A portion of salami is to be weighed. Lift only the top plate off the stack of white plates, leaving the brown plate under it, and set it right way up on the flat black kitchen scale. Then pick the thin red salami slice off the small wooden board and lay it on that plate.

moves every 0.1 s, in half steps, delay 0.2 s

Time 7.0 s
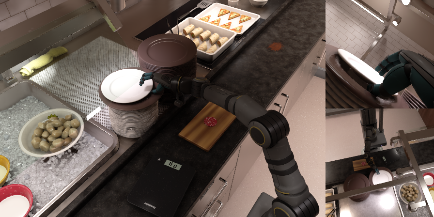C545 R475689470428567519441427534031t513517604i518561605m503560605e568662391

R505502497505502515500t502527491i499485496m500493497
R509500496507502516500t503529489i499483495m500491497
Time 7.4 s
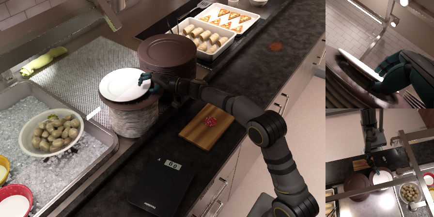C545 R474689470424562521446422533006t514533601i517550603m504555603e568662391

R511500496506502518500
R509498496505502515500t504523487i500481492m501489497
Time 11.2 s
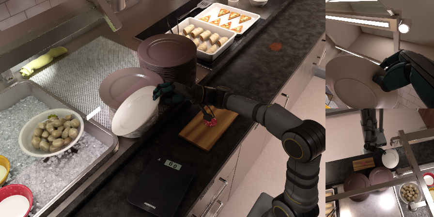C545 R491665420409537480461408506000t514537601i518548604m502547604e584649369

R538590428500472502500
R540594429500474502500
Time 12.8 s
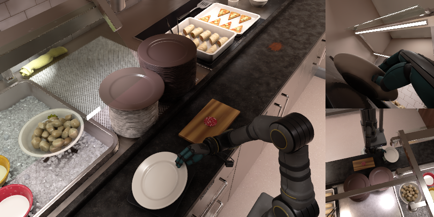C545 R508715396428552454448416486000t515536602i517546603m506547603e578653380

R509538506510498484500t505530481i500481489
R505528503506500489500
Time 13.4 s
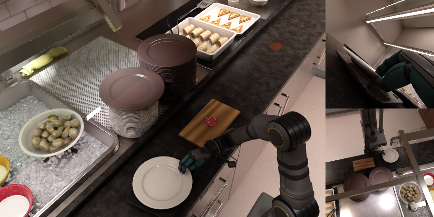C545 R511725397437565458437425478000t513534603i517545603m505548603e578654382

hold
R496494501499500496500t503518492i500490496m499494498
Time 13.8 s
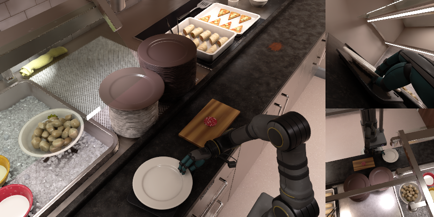C545 R511725397437566458437426478000t513534603i517545603m506548603e578654382

R499488504t500501500i499500500
R507492506t500501500i500501500
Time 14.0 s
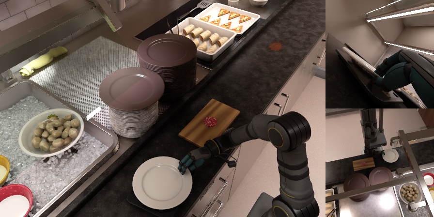C545 R510724397438566457436426479002t513532603i517545603m505548603e578654381

R514492509i500501500m500501500
R522492513t501494500i500508501m500507501
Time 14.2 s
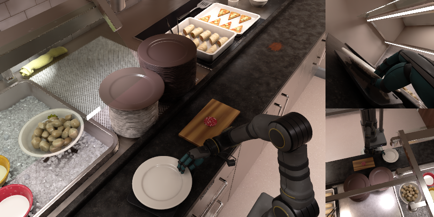C545 R510724397438566458436427478004t513530604i517546603m505549603e578653380

R529490518i500506501m500505501
R539486520506500499500t500488499i500511501m499510501
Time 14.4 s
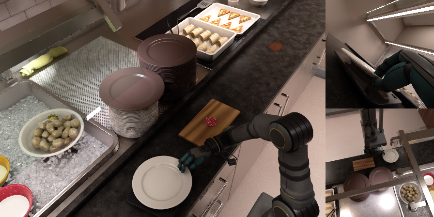C545 R511723398439567458436427478005t513530604i517547603m505550603e579653380

R544478522513498497500t500493500i500506501m499505501
R546462522520498492500t499492500i500510501m499509501
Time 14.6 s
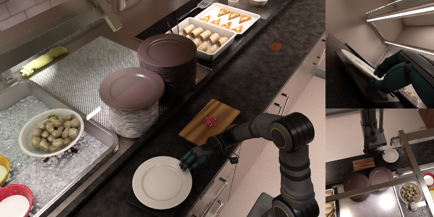C545 R514722400439567458436427478016t513525604i517552604m505554604e580653380

R543446519525498487500t500497501i501506501m499505501
R536432516528498483500t500493501i501510501m499510501
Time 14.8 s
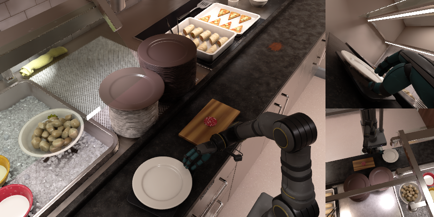C545 R518720401439569460435428475026t513519604i517557605m505559605e582652377

R527430510526498481500t500492500i500510500m499509500
R517448506517500485500t500493500i500506500m500506500
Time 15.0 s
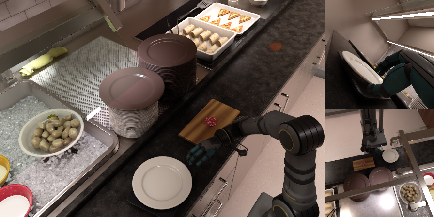C545 R522716403442574466432433469033t513517604i518562605m504563605e586650371

R507472504m500502500
hold
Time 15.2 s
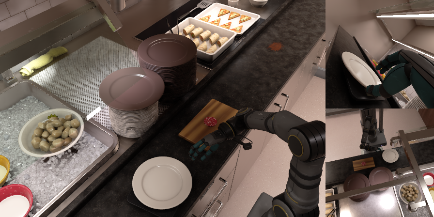C545 R524710404447580472429440464045t513512604i518569606m504569605e588649365

hold
hold
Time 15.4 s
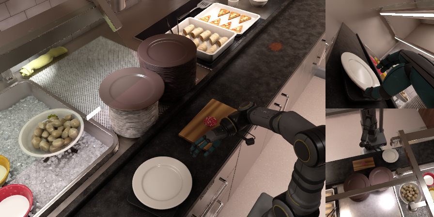C545 R525708404449582473427442463048t513509604i518570605m504570605e589648364

hold
Rt500499500i500501500m500499500
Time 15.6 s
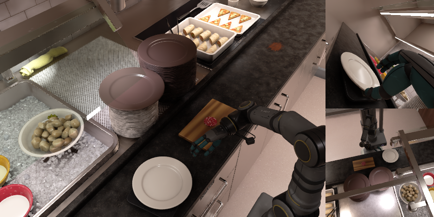C545 R525708404449581473428442463048t513509604i518570605m504570605e589648364

Rt500495501i499506501m500490496
Rt500488500i497513500m500475483
Rt500484499i496516498m501470468
Rt500486498i496513497m502478466
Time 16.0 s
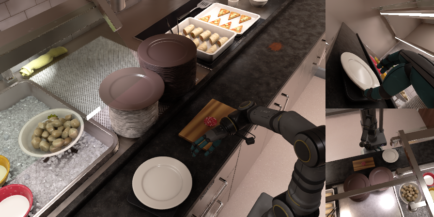C545 R525708404449581473428442463051t513504605i517576606m504558600e589648365

Ri498507498
hold
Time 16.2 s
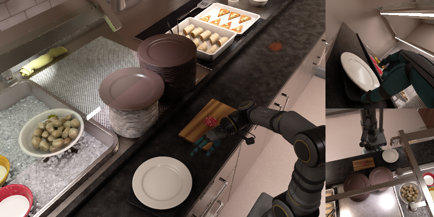C545 R525708404449581473428442463056t513494604i514586604m505539576e589648365

Rm500499495
Rt500499500m500500496
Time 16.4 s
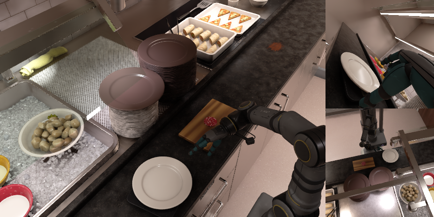C545 R525708404449581473428442463059t513490603i513589604m505536567e589648365

Rt500503501i499497501
R505496515503500496500t500509499i499489497
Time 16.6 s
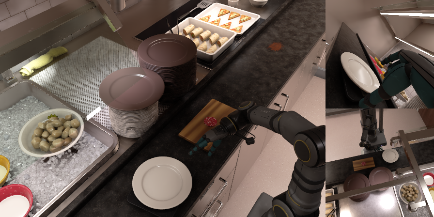C545 R525708404449581473428442463060t513490603i513589604m505536564e589648365

R511494537506500489500t500513494
R517490567510500482500t500511493i500492495
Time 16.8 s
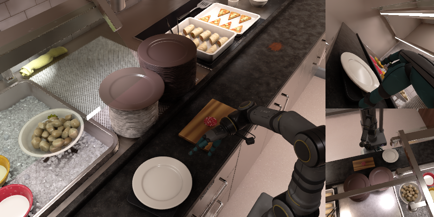C545 R525708405449582474427442463054t513493604i512584604m505536563e589648365

R522490590514498474500t500505494i500496494
R526492608514498470500t500502499i500498499
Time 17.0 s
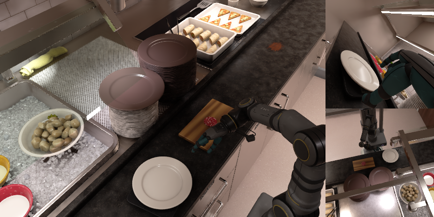C545 R526707410453585476425447461041t513503599i512577601m505536563e588649367

R529498614517500467500t500508499i501491498m500500498
R531506615517500467500t500501499i500499500m500500499
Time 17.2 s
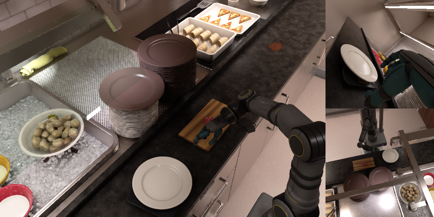C545 R529706418460589479421455458039t513504597i512575598m505536563e586650371

R531514615517500467500t501506498i501495499m500500499
R529522614517500467500t501509498i501492499m500500497
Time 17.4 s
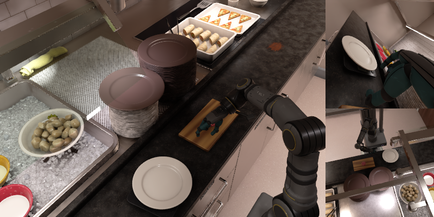C545 R532707428469594484417465456032t513508597i513570598m505536562e584651377

R529530614519502467500t501511498i501489498
R527534606517500469500t499494500i499506499m500500499
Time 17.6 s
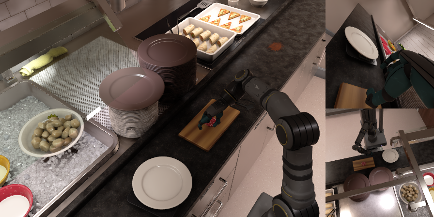C545 R535709438479597488414476455029t513511596i513568598m505536561e581654384

R525534595516500473500t499490500i499510499m500500503
R519532576513500478500
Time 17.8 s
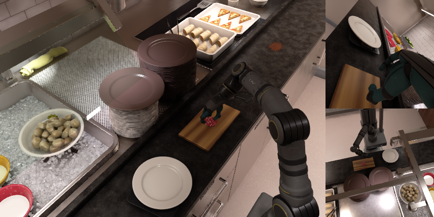C545 R537711448488599493412486454023t513515595i514564597m505536559e579658390

R514526558510500484500
R509518537506500489500
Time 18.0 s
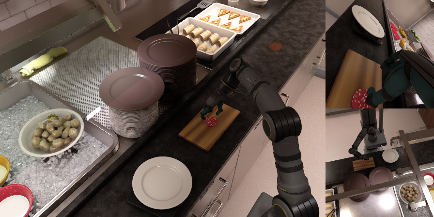C545 R539714455495600497412495453035t513507596i513573596m505536562e577662395

hold
hold
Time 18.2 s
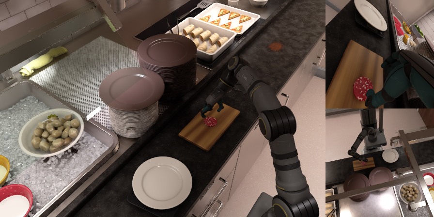C545 R541716459499600499412499453037t513505596i513574596m505536562e576664398

hold
R498526498502502502500
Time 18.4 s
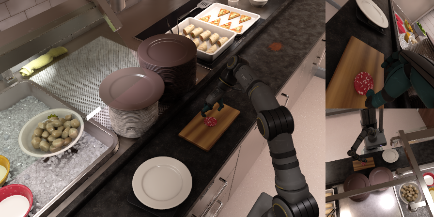C545 R541717460500600500412500453037t513505595i513574596m505536562e576665399

R499550496
R499564496
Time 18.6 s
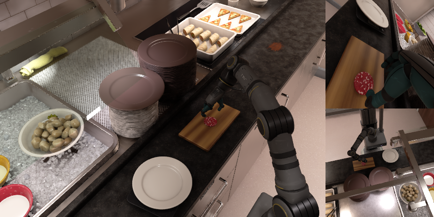C545 R541718460500600500412500453037t513505595i513574596m505536562e576665399

R500558498
R500544500
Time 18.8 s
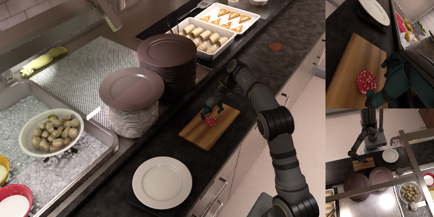C545 R541723460499600500411499454037t513505595i513574596m505536562e576665398

R500532500
R500518500
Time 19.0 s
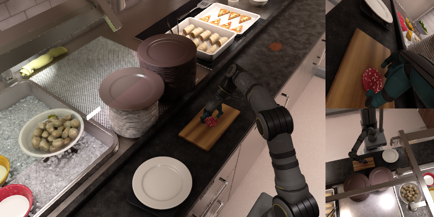C545 R541728460499600500411499454037t513505595i513574596m505536562e575665399

hold
hold
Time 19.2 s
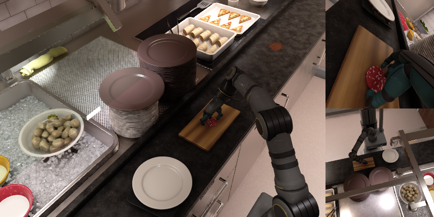C545 R541729460499600500411500454037t512505595i513574596m505536562e575665399

Rt500502498i500497497
Rt500505496i500495496
Rt501505496i501495496
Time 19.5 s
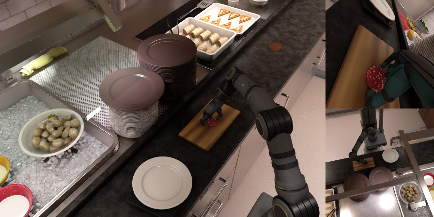C545 R541729460499600501411500454037t512505595i513574596m505536562e575665399

Rt501505497i501496498
Rt501500500i500501500
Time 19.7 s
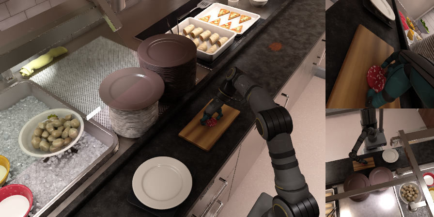C545 R541730460500600500411500454032t512508592i513570593m505536562e575666399

Rt500502500i500498500m500500499
Rt499503501i500496500m500500497
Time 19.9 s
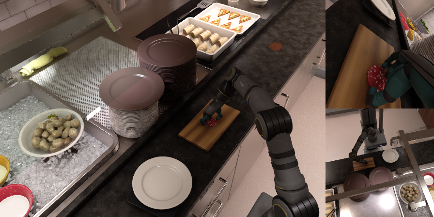C545 R541730459499600500411500454030t513510591i513569592m505536562e575666399

R500498500t499503500
R500496500m500500497
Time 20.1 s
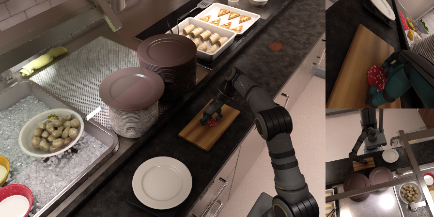C545 R541730459499600500411499454030t513510591i513569592m505537561e575666399

R500490500m500500497
R500482500
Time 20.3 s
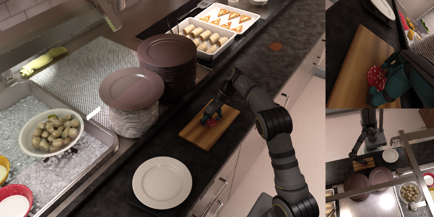C545 R541730459499600500411500454030t512510592i513568592m505537559e575665399

R500470500t500504499i500496499m500500497
R500460500
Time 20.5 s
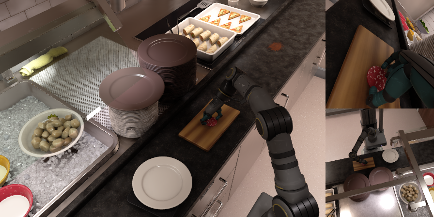C545 R541728459499600500411499454029t512510592i513568592m505537557e575665399

R500448500t501505499i501495499m500500498
R500444500t501505499m500501498
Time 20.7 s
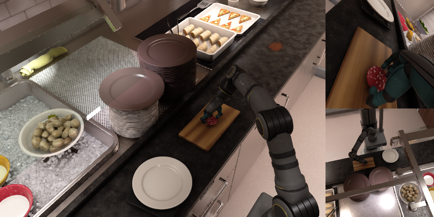C545 R541725459499600500411499454029t512511591i513568592m505537556e575665399

R500458500
Rt500505499
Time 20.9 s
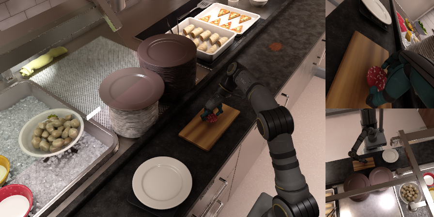C545 R541721459499600500411499454028t513511591i513568592m505537555e576664398

hold
hold
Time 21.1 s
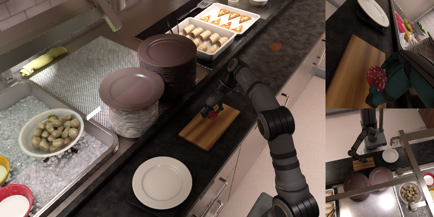C545 R541718459499600500411500454028t513512591i513567592m505538554e576664398

hold
R486492481
R470484459
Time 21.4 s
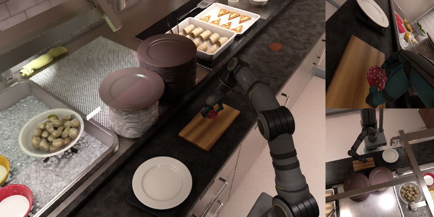C545 R541718459499600500411499454028t513512591i513567592m505538554e576664398

R450476428
R437472409
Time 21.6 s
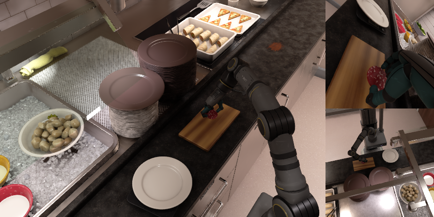C545 R540717458499600500411499454027t513512591i513567592m505538554e576662395

R428474395498500500500i500495498
R425476390
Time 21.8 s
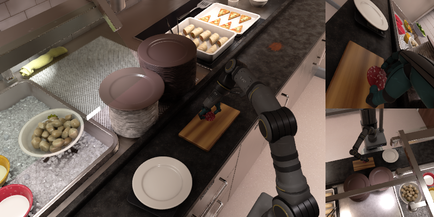C545 R535715452499600500411500454027t513512591i513567592m505538554e576658389

R425484390
R425490390
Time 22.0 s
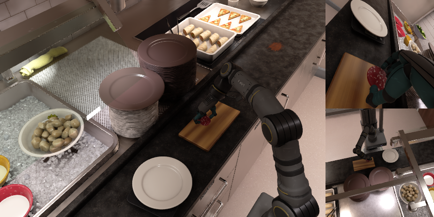C545 R529713443500600500411500454027t513512591i513566592m505538554e576655383

R427498391
R425502390
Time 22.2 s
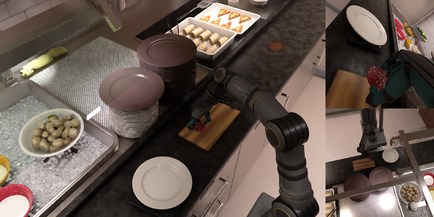C545 R523712433500600500411500454027t513512591i513566591m505538554e577652377

R427510391
R425516390500500500500
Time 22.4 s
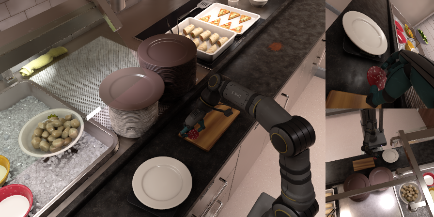C545 R516712424500600500411500454027t513512591i513566591m505538554e579651372

R425524390
R427528393
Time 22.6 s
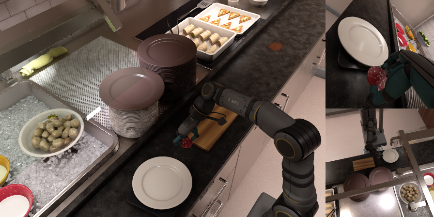C545 R510713414500600500411500454027t513512591i513566591m505538554e580650369

R435530402
R442530414
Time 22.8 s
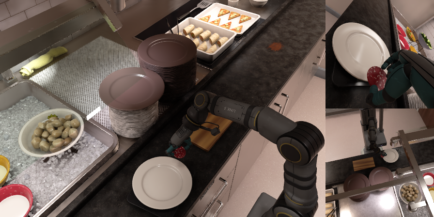C545 R503715405500600500411500454027t513512591i513566591m505538554e580650367

R455526433
R466524450
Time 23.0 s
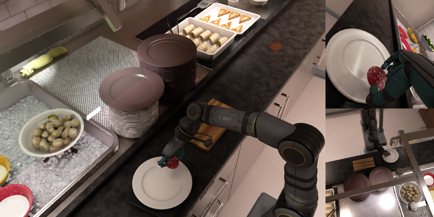C545 R498717396500600500411500454027t513512591i513566591m505538554e579650366

R481530474
R492538488
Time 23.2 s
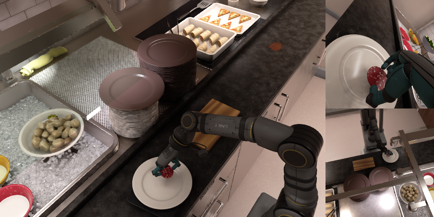C545 R494720390500600500411500454027t513512591i513566591m505538554e578650365

R498538498
R500530502
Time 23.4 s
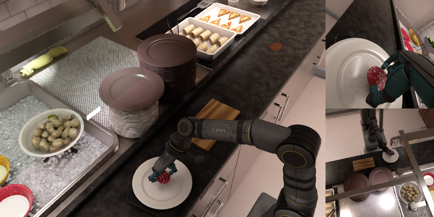C545 R492722388500600500411500454027t513512591i513566591m505538554e577650366

R502518502
hold
